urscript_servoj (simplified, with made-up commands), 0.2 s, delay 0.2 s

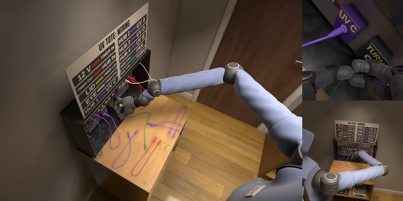R joints 75 36 -93 95 -37 -29 154, 948 -40 65, 59 34 -73, 79 -45 42, 0, tips 0 -11 159, 15 8 159, -15 4 160. Torso joints 781. Base. Camera 311 341 1132, 41 -45 -79, -68 -73 7
servoj([1.3121, 0.6274, -1.6170, 1.6598, -0.6374, -0.5035, 2.6830])
rq_move(255)
set_thumb([0.000, -0.011, 0.159])
set_index([0.015, 0.008, 0.159])
set_middle([-0.015, 0.004, 0.160])
set_torso([0.781])
set_base([0.000, 0.000, 0.0000])

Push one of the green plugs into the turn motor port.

servoj([1.3067, 0.6251, -1.6155, 1.6661, -0.6378, -0.5127, 2.6851])
set_thumb([0.000, -0.008, 0.157])
set_middle([-0.015, 0.001, 0.159])
set_base([0.000, 0.000, -0.0003])
